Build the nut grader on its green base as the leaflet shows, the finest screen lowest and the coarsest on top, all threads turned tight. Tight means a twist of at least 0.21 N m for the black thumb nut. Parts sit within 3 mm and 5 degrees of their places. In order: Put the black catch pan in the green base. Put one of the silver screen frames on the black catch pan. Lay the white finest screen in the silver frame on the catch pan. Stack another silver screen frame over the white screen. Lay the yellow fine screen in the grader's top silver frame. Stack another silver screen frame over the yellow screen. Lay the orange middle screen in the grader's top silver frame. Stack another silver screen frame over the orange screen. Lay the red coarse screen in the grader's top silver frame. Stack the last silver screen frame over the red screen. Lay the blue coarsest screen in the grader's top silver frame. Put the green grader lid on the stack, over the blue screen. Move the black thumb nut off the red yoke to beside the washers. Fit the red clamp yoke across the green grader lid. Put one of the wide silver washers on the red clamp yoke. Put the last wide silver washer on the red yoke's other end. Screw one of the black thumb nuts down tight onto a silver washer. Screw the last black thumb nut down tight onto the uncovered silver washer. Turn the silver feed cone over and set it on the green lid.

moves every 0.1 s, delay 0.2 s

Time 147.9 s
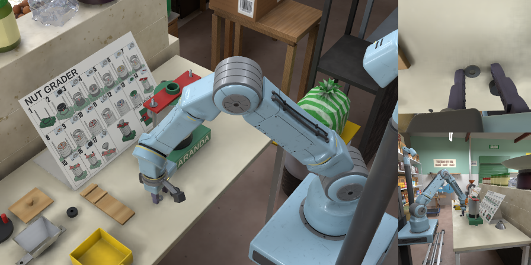C544 R468771461500600500550500587025e517656447

hold
R500499500
R500494500
R500487501
R502476503
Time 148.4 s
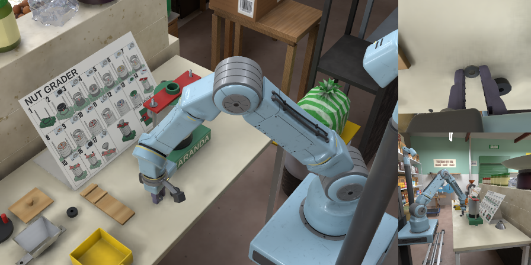C544 R468771461500600500550500587020e518655447

R505467506
R509459511
R513456516
R515455521
R516455524
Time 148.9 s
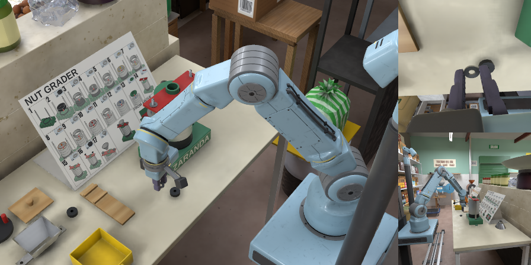C544 R470754464500600500550500586020e530645448

R515456525
R515457526
R514458526500499500500
R513457528
R512458529
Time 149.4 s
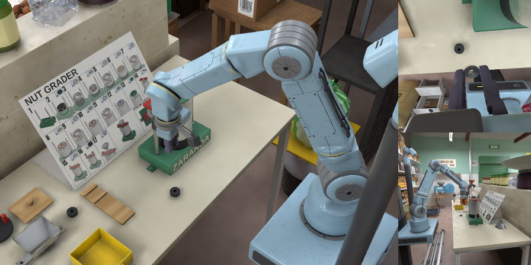C544 R479730478500600500550500587020e547636453

R510460532
R509466537
R507472542
R506479547
R505486551
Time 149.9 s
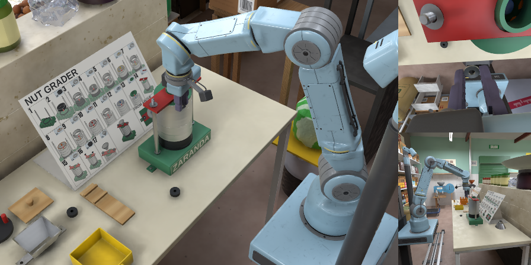C544 R485708496500600500550500587020e554634458

R504491551
R504495548
R503499537
R502502525
R501503512
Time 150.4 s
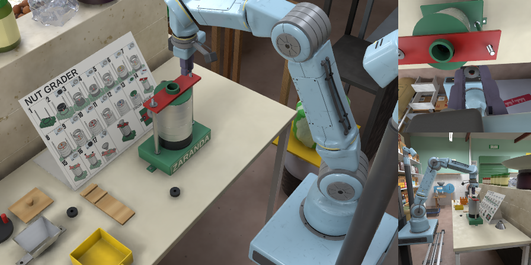C544 R489702522500600500550500587020e548637469

R500503504
hold
hold
hold
R501502499502500502500
R501504499503500504500
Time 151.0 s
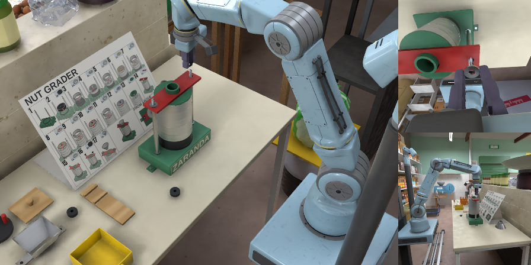C544 R489703527500600500550500587020e547638470

R502504499503501504500
R501505499504501504500
R501505499504500504500
R502505499504500504500
R502505500502500503500
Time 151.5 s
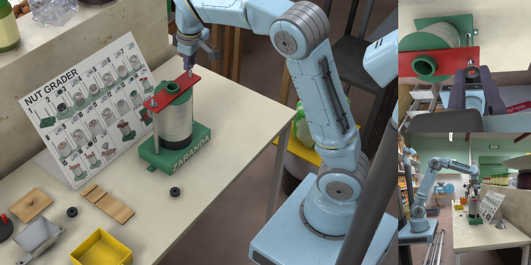C544 R489705526493600506550498586020e551636468

R501505500e499500496
R500506501e496501497
R499506500e497501500
R500498501
hold
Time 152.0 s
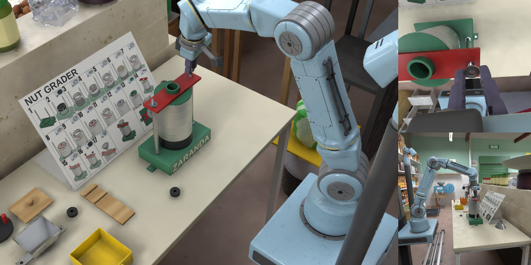C544 R490708526490599508550498586020e551636466

hold
R500500500
hold
hold
hold
R500501500
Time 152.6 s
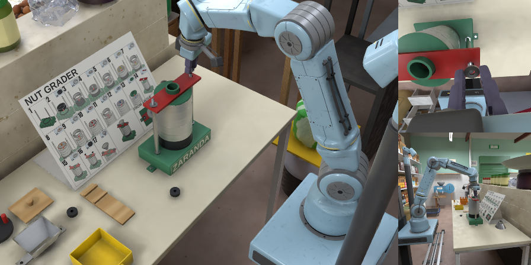C544 R490707526490599508550498586020e552636466

R500502500
R500502500
R500502500
R500501500
R500501500
R500502500
hold
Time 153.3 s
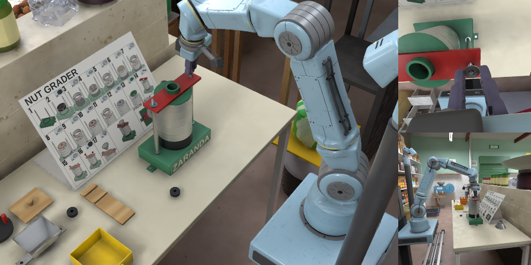C544 R490708526490599508550498586020e551636466

R500502500
hold
R500502500
hold
R500501500
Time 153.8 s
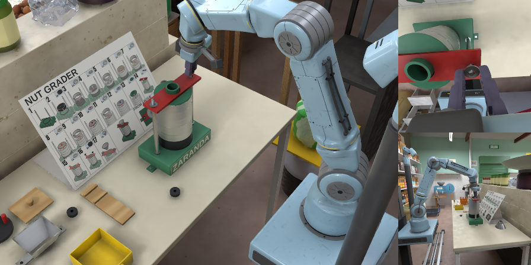C544 R490709526490599508550498586020e551636466

R500502500
hold
R500502500
hold
R500502500
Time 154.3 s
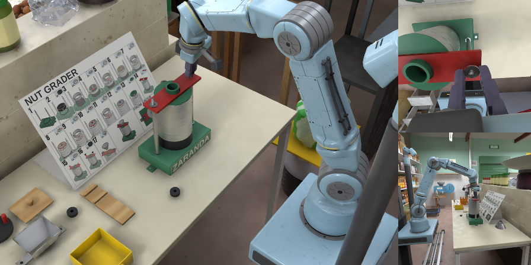C544 R490710526490599508550498586020e551636466

hold
R500502500
hold
R499502500
hold
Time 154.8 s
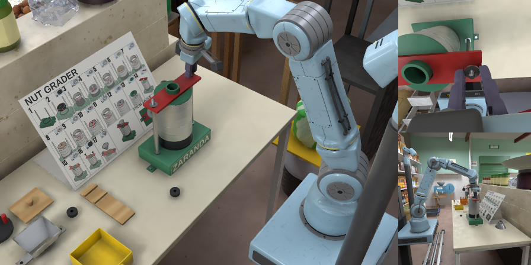C544 R490711526490599508550498586020e551636467

R500502500
R500502501501500500500
R500502500
R500502500
hold
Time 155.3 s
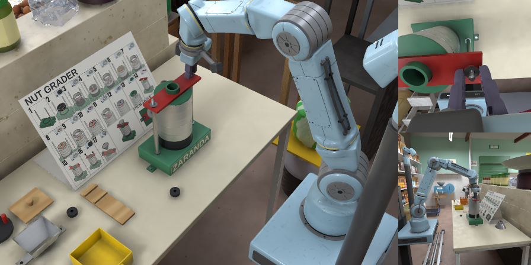C544 R490712526490599509550497586020e550636466

R500501500
R500502500
R500502500
R500502500
hold
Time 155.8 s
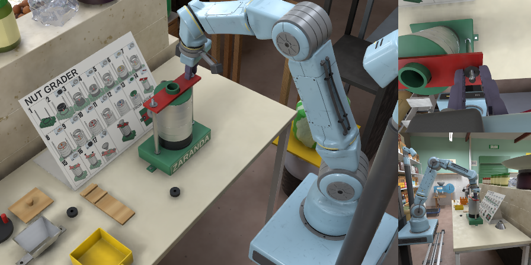C544 R490713526490599509550497586020e550636467

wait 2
R499501501
R500501501
R501502500
hold
R500501499
hold
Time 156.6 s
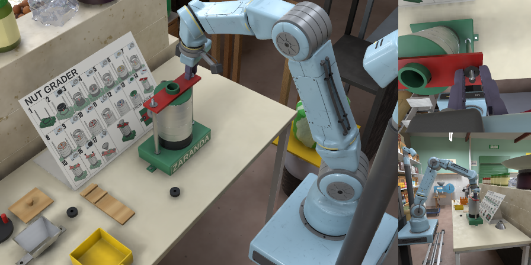C544 R490713526490599509550497586020e550636467

R499502499
R498502500
R497501500
hold
R499502501
R499502502
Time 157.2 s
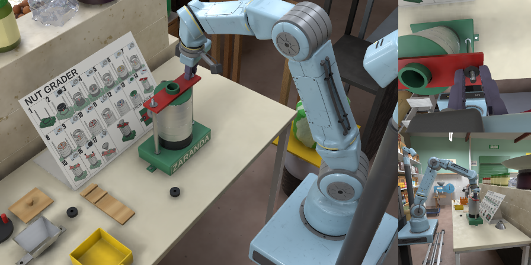C544 R490713526490599509550497586020e550636467

hold
R499501503
R500502503
R501502503
R502501501
hold
R501502500
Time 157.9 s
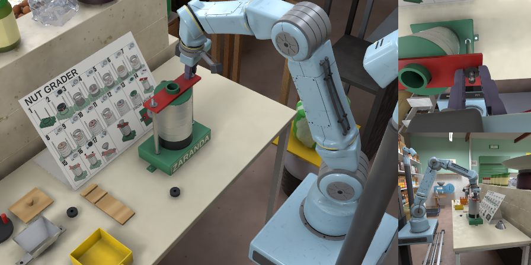C544 R490713526490599509550497586019e550636467

R501502500500501500500
R500501499
hold
R502502500500500499500
hold
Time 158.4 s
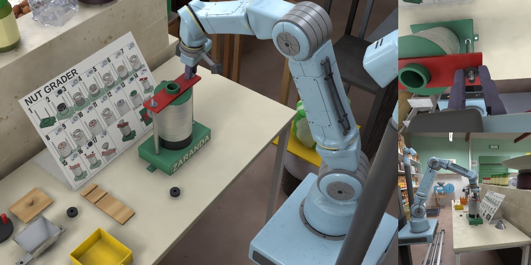C544 R490713526490599509551497586019e550636467

R502501499
hold
R500500500500500500500
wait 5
R500501500
R500502500
R500503500
hold
R500500500
hold
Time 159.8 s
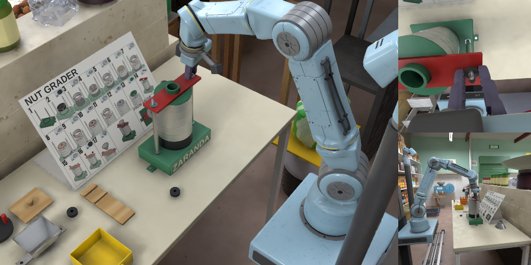C544 R490713526490599509551497586019e550636467

hold
hold
hold
hold
R500500500500500500510
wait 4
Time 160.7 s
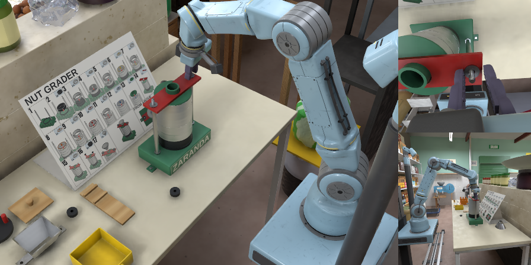C544 R490713526490599509551497586030e550636467

R500495499
R500488498
R500483495
R502482492500500500512
R506486479
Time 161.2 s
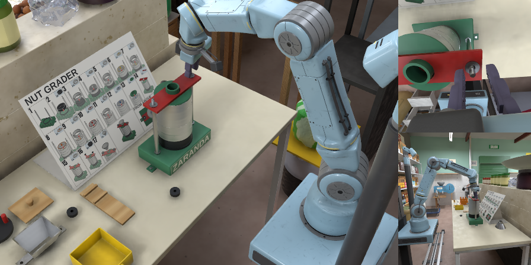C544 R490708525490599509551497586030e552635466

R510493465499500499500
R510503455
R507512453498501498500
R502522455498501497500
R496530460498500497500
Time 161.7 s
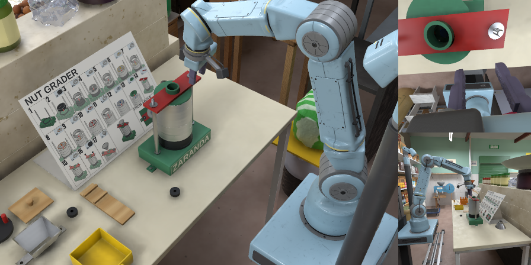C544 R494707506491599508551498586042e563631458

R491537466498500498500
R488540469498501498500
R487540470498501498500
R488539469498501498500
R489539467497501498500
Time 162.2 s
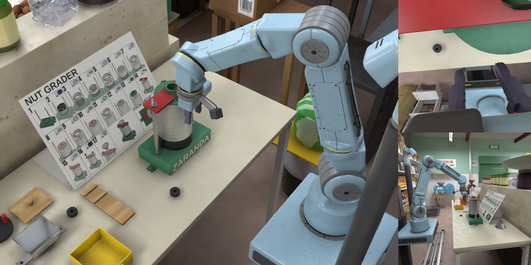C544 R489727487496600504552498585042e555633455

R489538466497501498500
R488538466498501498500
R488538467
R489539471499500499500e469517486
R490540476
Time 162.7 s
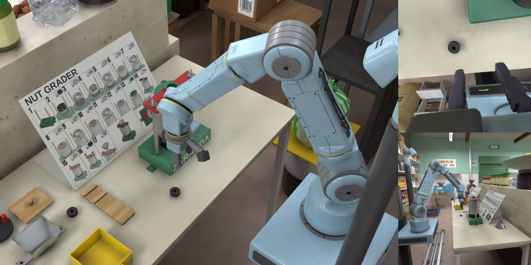C544 R482748469499600501554500584042e539640451

R492533484
R496523492
R499512498
R500504500
R500500500
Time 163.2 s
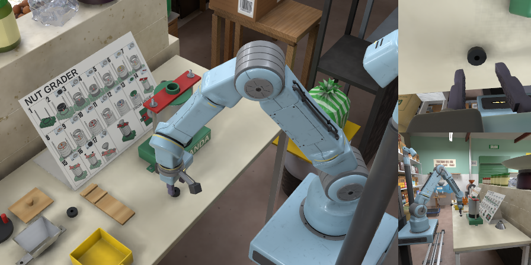C544 R479763461500600500554500584042e527647448

hold
R500501500
R498506503
R496511505
R497514505
R500513503500500500495
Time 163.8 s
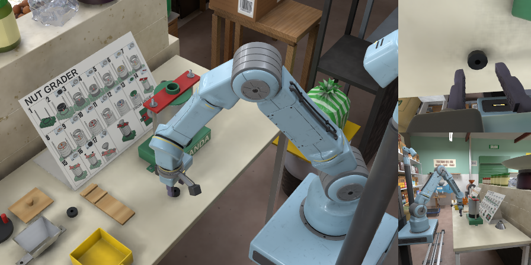C544 R478766462500600500554500584042e525649448

R501509502
R501503502
hold
hold
R500500500500500500464
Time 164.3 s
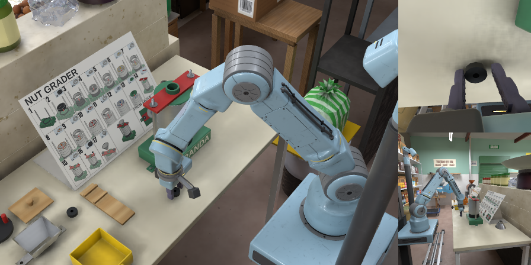C544 R478770464500600500554500584037e522651450

hold
hold
hold
hold
R500495500
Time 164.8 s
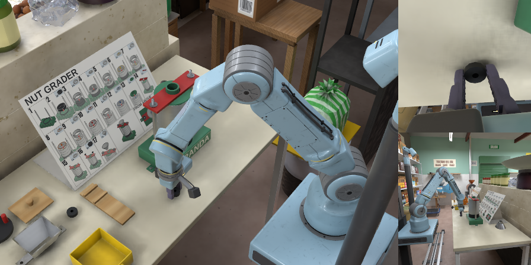C544 R478770464500600500554500584029e522651450

R500487500
R501476501500499500500
R501466502500498500500
R502459504500492500500
R503457505500486500500
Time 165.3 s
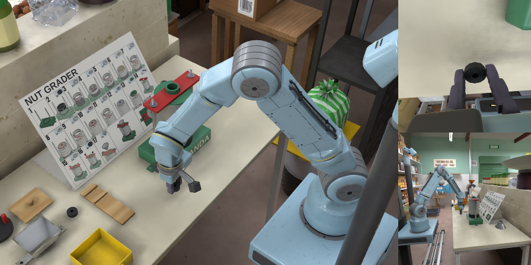C544 R478760464500600500552500585029e529646449

R503462506500483500500
R502468506500482500500
R501472505500481500500
R501473505500481500500
R500473506500482500500
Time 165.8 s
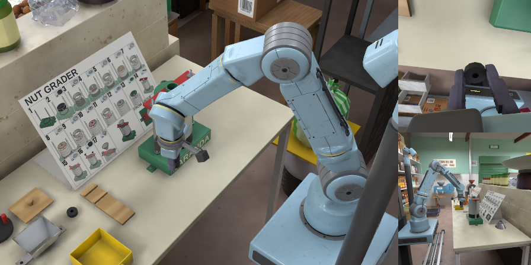C544 R480740467500600500523500597029e543638452

R499474507500482500500
R498474507500481500500
R498473507500481500500
R498472508500482500500
R497471507500482500500
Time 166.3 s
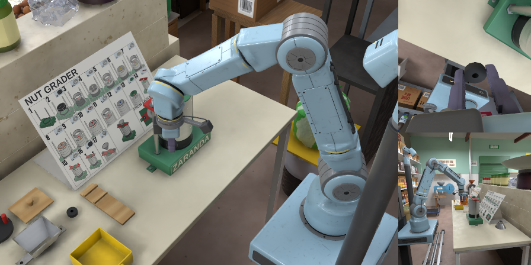C544 R479725471500600500488500599029e550635455

R496471508500481500500
R495471509500481500500
R494473511500481500500
R493474512500481500500
R492477515500482500500
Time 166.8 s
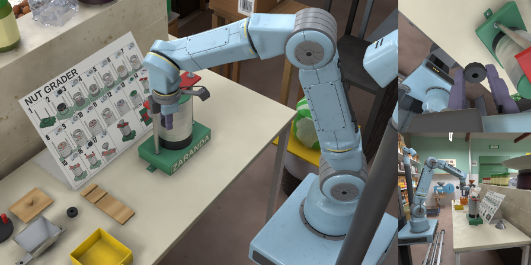C544 R477709475500600500454500589029e553634457

R490480519500482500500
R486484527500484500500
R483489533500487500500
R486499528500492500500
R491508518
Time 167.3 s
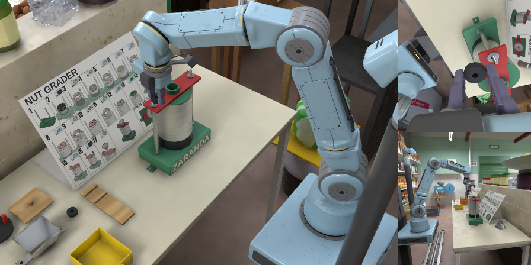C544 R471699488500600500429500570029e547637462

R496508508
R499505503
hold
hold
hold
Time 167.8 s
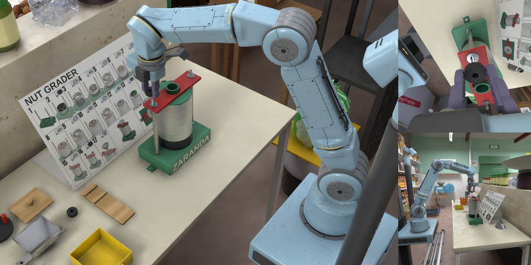C544 R468702493500600500427500568029e544638465

hold
R500502500
R501504501
R502505502
R502505502
R501505502
R501506502
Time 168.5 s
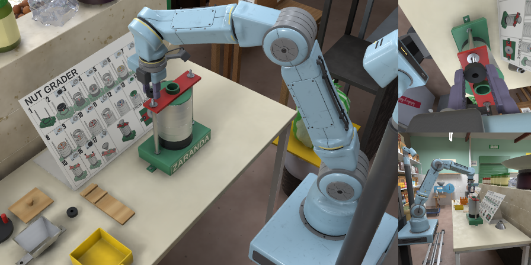C544 R469704494500600500427500568029e544638465

R501506501
R500505500
R500505500
R500506500
R500506500
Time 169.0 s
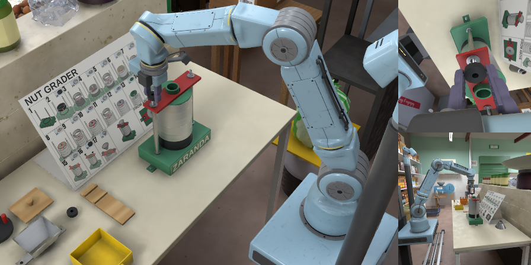C544 R469707494500600500427500568029e544639466

R500506500
R500506500
R500504500
R501502500
hold
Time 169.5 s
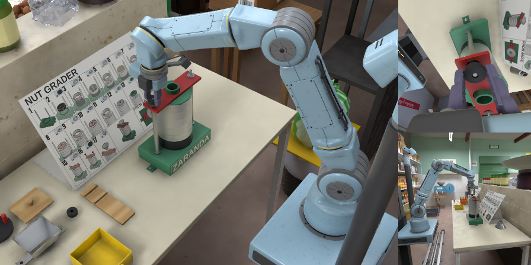C544 R469710494500600500427500568029e544639466

hold
R499501499500513500500e497501494
R498501498500528500500
R496501497500540500500
R495501497500548499500
R494501498500552499500
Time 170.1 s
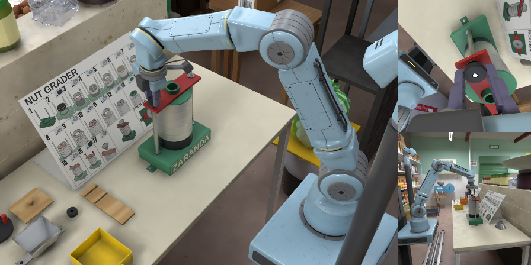C544 R468710493500600500456500590029e542639463

R493501499500554500500
R493501501499554500500
R494501502499555500500
R494501503499555500500
R495501504499556500500e487506489
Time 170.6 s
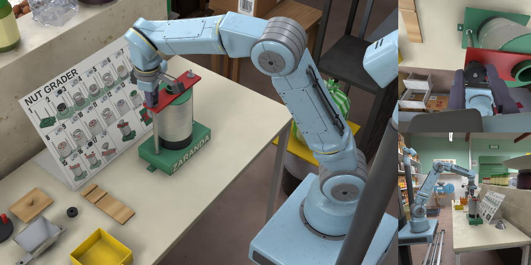C544 R465710494500600501552500585029e537641459

R496501506499557500500
R497501506499557500500
R498501506499551500500
R499501505499540500500
R499501503499525500500
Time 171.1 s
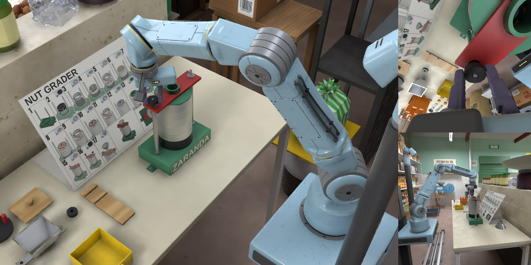C544 R463710497500600500600500500029e531645454

R499501501500510500500
hold
hold
R499501500500500500510
hold
hold
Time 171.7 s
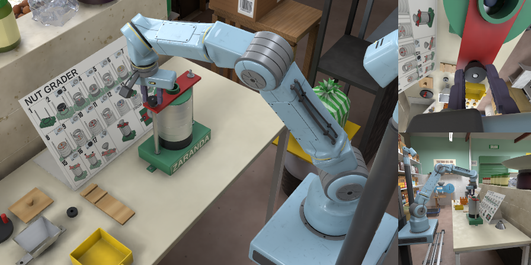C544 R463710497500600500597500477029e530645453

hold
R501500501
R503499505
R506499508
R509499510
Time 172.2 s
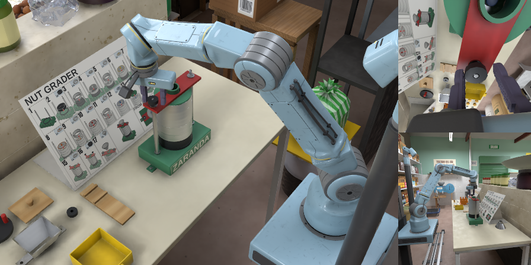C544 R463710498500600500597500477039e530645453

R511499508
R514499504500500500500
R515499499
R513499495
R511500493
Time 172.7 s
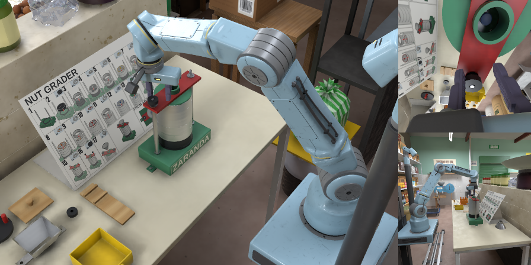C544 R468710502500600501597501477039e534643454

R509500490
R506500488
R501500486
R497500485
R495500485
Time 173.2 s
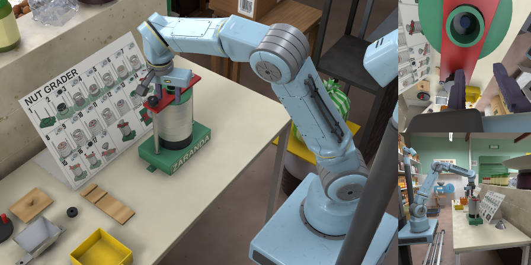C544 R473710498500600501597500477039e538640452

R494500487
R491500488
R489500492
R487500497
R487500501
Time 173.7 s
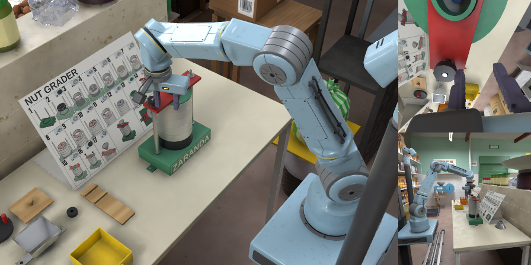C544 R470710491500600500597500477039e538640450

R487500503
R488500506
R491500509
R495500512
R499500514
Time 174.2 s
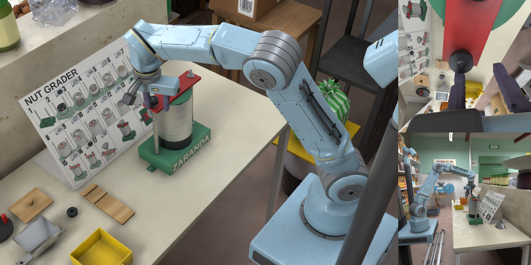C544 R464710492500600500597500477039e532644451

R502500515
R505500514
R506500513
R509500511
R511500508
